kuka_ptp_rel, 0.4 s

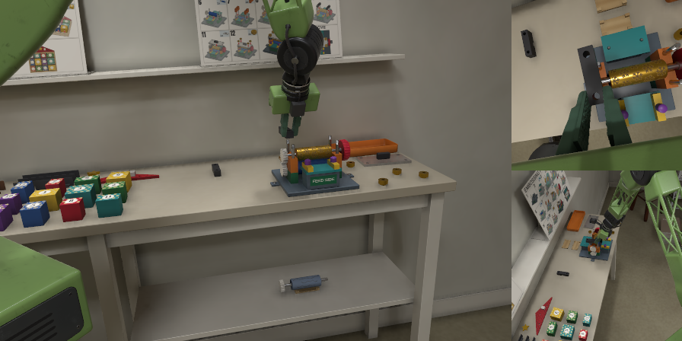R joints 7 41 114 72 23 -119, 858 -15 140, 33 33 -89, 70 -71 0, 19. Torso joints 681. Base. Camera -22 -498 382, 79 53 -32, 54 -84 -5

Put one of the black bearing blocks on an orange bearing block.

PTP_REL {A1 0.59, A2 0.79, A3 0.15, A4 2.80, A5 -0.39, A6 -2.24}
GRIP(0.0)
